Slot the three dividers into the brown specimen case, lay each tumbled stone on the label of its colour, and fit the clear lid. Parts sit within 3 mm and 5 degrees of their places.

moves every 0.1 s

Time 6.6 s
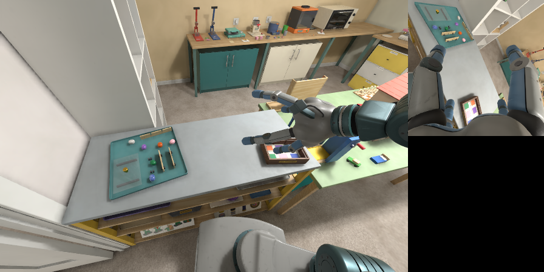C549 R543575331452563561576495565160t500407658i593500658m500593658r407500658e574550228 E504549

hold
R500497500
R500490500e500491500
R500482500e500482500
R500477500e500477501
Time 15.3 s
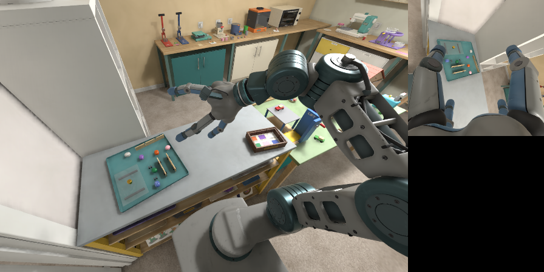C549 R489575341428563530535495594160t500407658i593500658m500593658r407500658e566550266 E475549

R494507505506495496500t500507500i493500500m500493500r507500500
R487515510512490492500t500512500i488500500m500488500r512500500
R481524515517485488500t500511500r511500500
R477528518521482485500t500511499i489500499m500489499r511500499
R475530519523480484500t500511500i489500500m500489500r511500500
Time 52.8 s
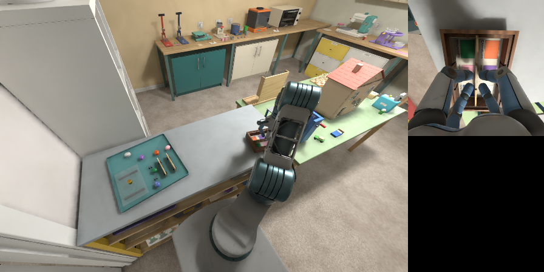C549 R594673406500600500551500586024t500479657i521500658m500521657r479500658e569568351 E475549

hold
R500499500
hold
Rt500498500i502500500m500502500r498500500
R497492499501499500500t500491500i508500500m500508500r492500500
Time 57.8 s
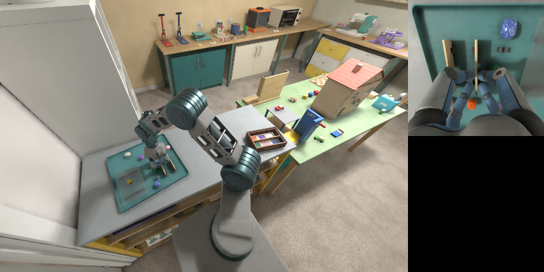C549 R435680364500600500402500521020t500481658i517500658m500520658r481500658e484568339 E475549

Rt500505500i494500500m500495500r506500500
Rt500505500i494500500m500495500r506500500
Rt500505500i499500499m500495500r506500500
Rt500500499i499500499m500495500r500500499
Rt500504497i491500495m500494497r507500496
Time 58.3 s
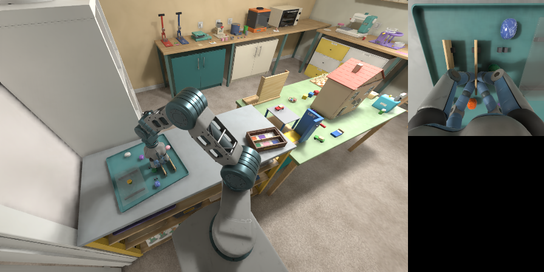C549 R435680364500600500402500521011t500485658i515500658m500515658r485500658e484568339 E475549

Rt500511494i480500490m500485491r517500490
Rt500517491i472500483m500476484r526500484
Rt500517490i471500482m500475483r527500483
Rm500476484
Ri473500483
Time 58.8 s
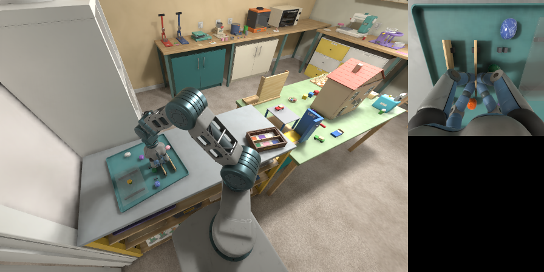C549 R435680364500600500402500521006t500487656i512500658m500513657r487500657e484568339 E475549

R500497500t500516491
R500493500
R500486500
R501478500
R505466502502500501500e520485491
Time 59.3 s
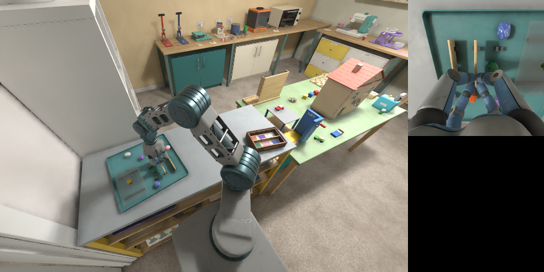C549 R436673364500600500402500521006t500487656i512500658m500513657r487500657e487565338 E475549

R512457504504501502500e530481487
R528463507508502504500
R542476511512503505500
R550486514514503506500
R552491515515503507500
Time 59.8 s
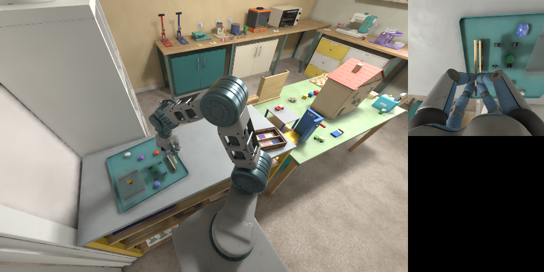C549 R455658370490598520404486524006t500487656i512500658m500513657r487500657e509554329 E475549

R552494515514503506500
R552495515513504505500
R552496515511504504500
R552497515508504502500
R552499516505504499500
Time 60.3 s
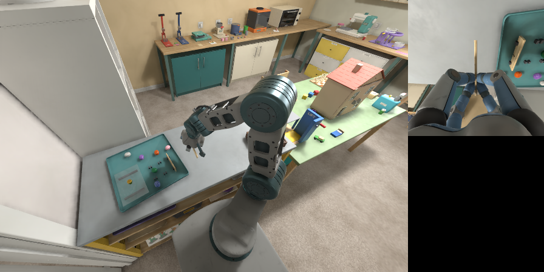C549 R483656379485590540407473526006t500487656i512500658m500513657r487500657e531549319 E475549

R552500517504505497500
R551500517503505496500
R551499516501505496500
R551500516501505495500
R551500516501505495500
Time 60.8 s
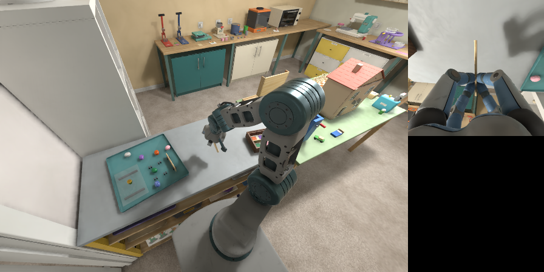C549 R511656388496590544408479533006t500487656i512500658m500513657r487500657e542548316 E475549

R551500516502505495500
R552500517502506496500
R552501517500505496500
R551501517498505497500e514505505
R551502517496504498500
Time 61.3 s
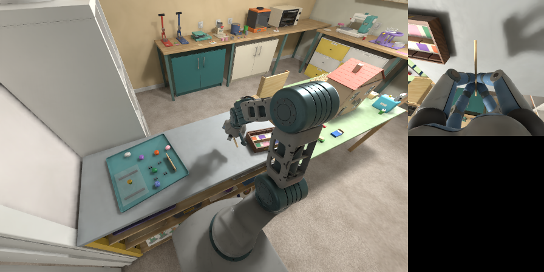C549 R539656397506590543410486542006t500487656i512500658m500513657r487500657e548549317 E475549

R552503516493504499500
R551505518488504501500
R551506519485503502500
R552507518483503503500
R551509518482503504500
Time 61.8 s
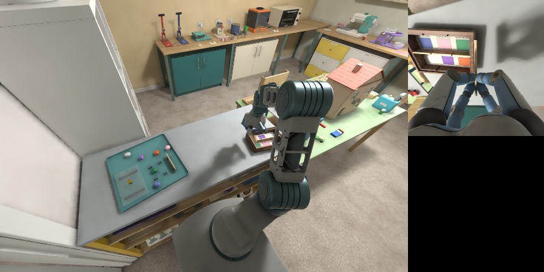C549 R567659406504598518413495550006t500487656i512500658m500513657r487500657e557555331 E475549

R549513518482503503500
R545515516484503502500
R530516511489502502500
R515514506495501501500
R505510502t500515492i473499483m501476484r526499484
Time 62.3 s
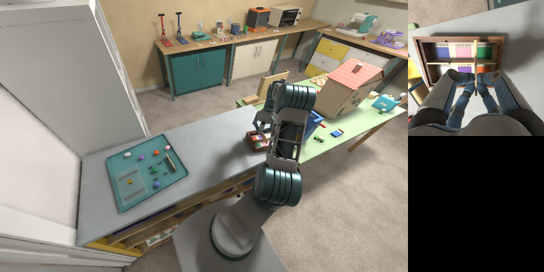C549 R584667411500600497415502553006t500487656i512500658m500513657r487500657e566570350 E475549

R502506501500500499500i473499483m501476484r526499484
Ri473499483m501476484r526499484
Ri473499483m501476484r526499484
Ri473499482m501476483r526499483
Ri473499482m501476483r526499483
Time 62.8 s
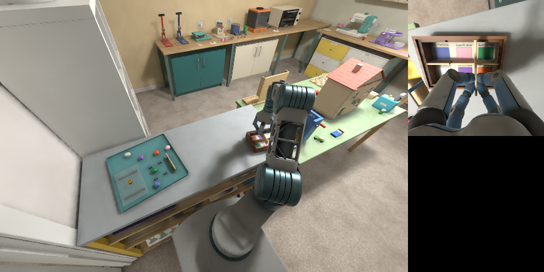C549 R584668411501600497415502553006t500487656i512500658m500513656r488500657e566570351 E475549

Ri473499482m501476483r526499483
Ri473499482m501476484r526499483
Ri473499482m501476484r526499483
Ri473499482m501476484r526499483
Ri473499482m501476484r526499483
Ri473499482m501476484r526499483
R500502500499501500500i473498482m501476484r526498483
R500505499i473498482m501476484r526498483
R500505500i473498482m501476484r526498483
R500504500i473498482m502476484r526498483
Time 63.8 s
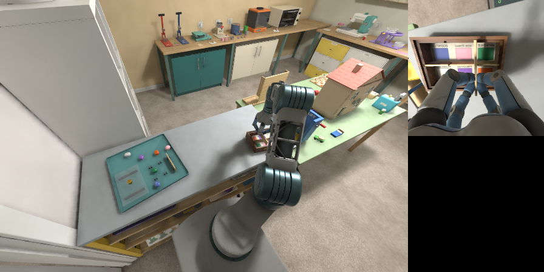C549 R584670411501600496416503553006t500487656i512500658m500513656r488500657e566571352 E475549

R500504500i473498482m502476484r526498483
R499504500i473498482m502476484r526498483
R499503500i473498482m502476484r526498483
R499502501i473498482m502476484r526498483
R500503501501500500500i473498482m502476484r526498483
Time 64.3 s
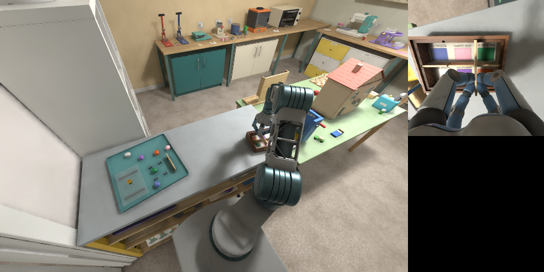C549 R584672411501600496416503553006t500487656i512500658m500513656r488500657e566572353 E475549

R500504500503500500500i473498483m502476484r526498483
R500504499503500501500i473498482m502476484r526498483
R500504499502500501500i473498482m502476484r526498483
R500505500i473498482m502476484r526498483
R500504500i473498483m502476484r526498483
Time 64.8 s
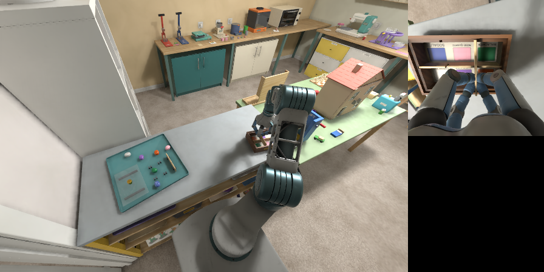C549 R584674411500600500416500554006t500487656i512500658m500513656r488500657e567572352 E475549

R499504500i473498483m502476484r526498483
R499505500i473498482m502476484r526498483
R500504500i473498482m502476484r526498483
R501503500i473498483m502476484r526498483
R501503500i473498483m502476484r526498483
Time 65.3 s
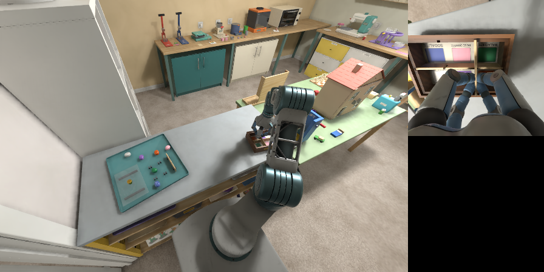C549 R584676411500600499416500554006t500487656i512500658m500513656r488500657e567573353 E475549

R500504500i473498482m502476484r526498483
R499505500i473498482m502476484r526498483
R500505500i473498482m502476484r526498483
R500505500i473498482m502476484r526498483e502504499
R500505500t501515492i473498482m502476484r526498483
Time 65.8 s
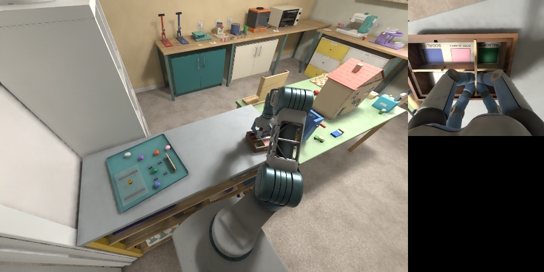C549 R584679411500600500416500554006t500487656i512500658m500513656r488500657e568574353 E475549

R500503500t501515492i473498482m502476484r526498483
Rt501515492i473498482m502476484r526498483
Rt501515492i473498482m502476484r526498483
Rt501515492i473498482m502476484r526498483
Rt500512494i478498487m502480488r521498487
Rt500505498i491499496m501492496r508499496
Rt500499500i501500500m500501500r499500500
Rt500497500i503500500m500503500r497500500
Rt500495500i505500500m500504500r495500500
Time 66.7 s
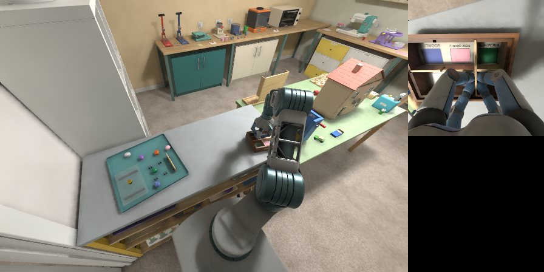C549 R584679411500600500416500554012t500485657i515500658m500515657r485500657e568575353 E475549

Rt500493500i508500499m500507500r493500500
Rt500493500i508500499m500508500r493500500
Rt500497500i504500499m500504500r496500500
Rt500498501i502500500
R500496499t500497501r501500499
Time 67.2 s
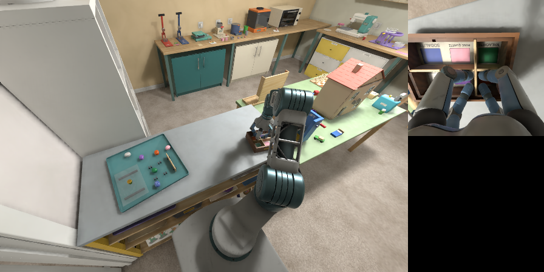C549 R584679411500600500416500554023t500479657i521500657m500521657r478500657e568575353 E475549

R500491499t500501500i496500499m500496499r506500498
R500482499t500505498i491500496m500491496r510500496
R500477500t500507497i489500495m500490495r511500495
R500483500t500499501i503500502m500503502r496500502
Rt500496502
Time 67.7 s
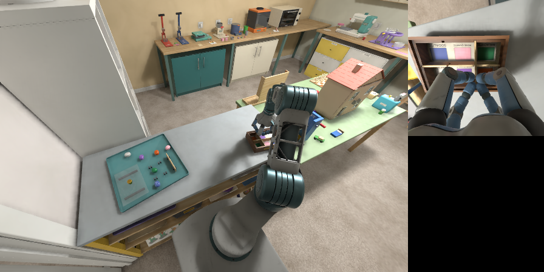C549 R584671411500600500416500554015t500482656i515500655m500516655r485500655e567571350 E475549

R500499501
hold
hold
Ri501500500
R498495499501500500500t500491500i509500500m500509500r491500500
R494484497502500499500
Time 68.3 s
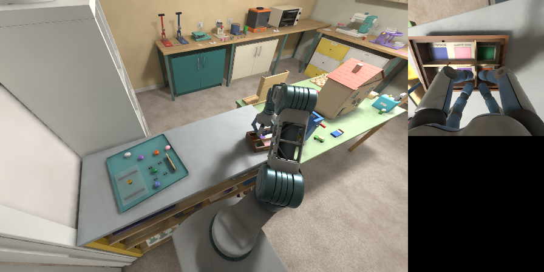C549 R583670411500600500416500554026t500477657i522500658m500522658r478500658e567570350 E475549

R485476493506499498500
R470475487512497497500
R458479482516496496500
R452485479518496495500
R450490479518496496500
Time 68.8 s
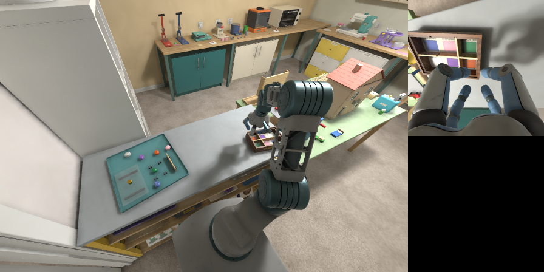C549 R567659405506597523413494549040t500470657i530500658m500530658r471500658e558555330 E475549

R450492479516496497500
R450494479513496497500
R450496479509496499500
R450497480505495500500
R450498480502495502500
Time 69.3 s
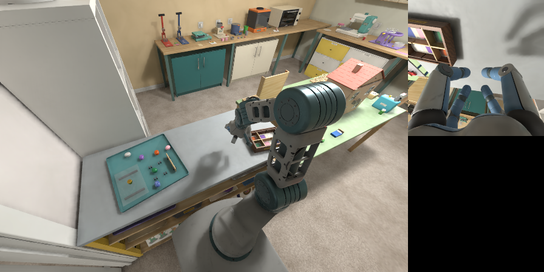C549 R540656394507589545409487540040t500470657i530500658m500530658r471500658e549548315 E475549

R450500481500495503500
R450501481498495504500e494502496
R450501481497494504500e494503497
R451500479498494504500
R450500481498494504500
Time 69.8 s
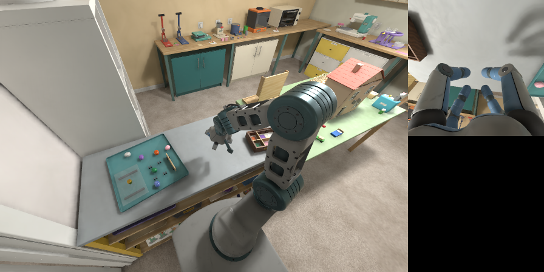C549 R512655384497590544407482531040t500470657i530500658m500530658r471500658e544548312 E475549

R450501481497495504500
R451502481496495503500
R450505481494495501500
R450507482491496499500
R450510482488496498500
